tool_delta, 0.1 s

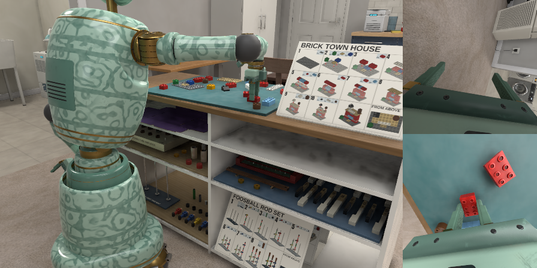R 222 334 1314, 0 100 -1, 56 1 83, 30. L -731 786 1410, -77 64 4, -58 -72 39, 110. Base. Camera 1148, 0 36 93, 100 1 0

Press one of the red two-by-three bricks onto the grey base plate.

R501500499500500500470 L500500500 B500500500
